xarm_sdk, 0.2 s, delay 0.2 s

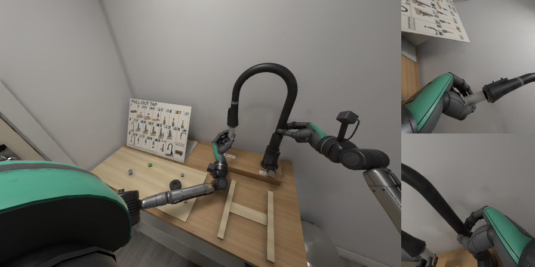R 630 21 1030, 16 91 -39, 99 -16 4, 19, tips 26 30 123, 23 64 125, 9 63 124, -10 43 56, -22 42 51. L 592 213 971, 83 -31 47, -35 -94 -1, 19, tips 16 -30 124, 22 -63 125, 4 -64 125, -13 -58 122, -28 -60 109. Base. Head 32 31. Camera 118 48 1340, 67 46 -59, 53 -84 -5
right.set_servo_cartesian([630.3, 20.7, 1030.5, 174.2, -66.7, 86.1])
right.set_gripper_position(165)
right.move_thumb(26.3, 29.9, 123.1)
right.move_index(23.3, 64.2, 125.3)
right.move_middle(9.5, 62.8, 124.2)
right.move_ring(-9.9, 43.1, 56.2)
right.move_little(-21.8, 41.9, 50.6)
left.set_servo_cartesian([592.0, 213.1, 971.1, -0.7, -62.0, 160.4])
left.set_gripper_position(167)
left.move_thumb(15.8, -29.8, 124.2)
left.move_index(21.6, -63.1, 125.4)
left.move_middle(4.2, -64.2, 125.3)
left.move_ring(-12.6, -57.6, 121.7)
left.move_little(-27.9, -59.8, 109.4)
base.move(0.0, 0.0, 0.0)
head.move(32.4, 31.3)

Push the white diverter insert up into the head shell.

right.set_servo_cartesian([632.7, 19.9, 1027.2, 175.9, -66.5, 84.2])
right.set_gripper_position(35)
right.move_thumb(27.5, 71.6, 100.7)
right.move_index(20.6, 43.6, 117.2)
right.move_middle(4.9, 42.2, 112.5)
right.move_ring(-10.0, 42.9, 56.0)
right.move_little(-21.4, 41.9, 50.5)
left.set_servo_cartesian([593.9, 212.5, 973.0, -0.4, -60.3, 160.2])
left.set_gripper_position(34)
left.move_thumb(17.3, -50.7, 116.8)
left.move_index(20.7, -49.6, 121.5)
left.move_middle(4.5, -54.8, 121.1)
left.move_ring(-12.6, -57.5, 121.7)
left.move_little(-27.8, -59.7, 109.4)
base.move(-0.1, 0.0, 0.0)
